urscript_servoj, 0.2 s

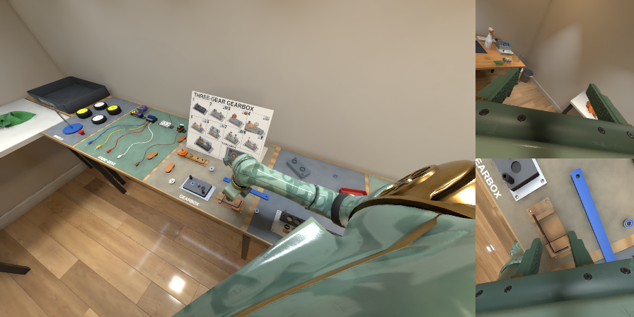R joints 13 31 -32 118 62 -111 -121, 385 -190 74, 26 10 -96, 32 -95 -1, 43. L joints 67 24 43 139 109 121 -59, 222 635 610, 32 95 -7, 91 -28 29, 110. Torso joints 427. Base. Head -31 48. Camera 105 -41 640, 57 -34 -75, -52 -85 0
servoj([0.2182, 0.5391, -0.5597, 2.0609, 1.0894, -1.9381, -2.1142]) # right
rq_move(156) # right
servoj([1.1613, 0.4128, 0.7524, 2.4251, 1.9090, 2.1051, -1.0318]) # left
rq_move(0) # left
set_torso([0.427])
set_base([0.000, 0.000, 0.0000])
set_head([-0.5465, 0.8459])

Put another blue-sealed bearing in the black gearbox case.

servoj([0.1640, 0.6360, -0.5286, 2.1337, 1.2876, -2.0974, -2.0047]) # right
servoj([1.1648, 0.4140, 0.7502, 2.4242, 1.9057, 2.1080, -1.0346]) # left
set_base([0.000, 0.000, 0.0001])
set_head([-0.5442, 0.8456])
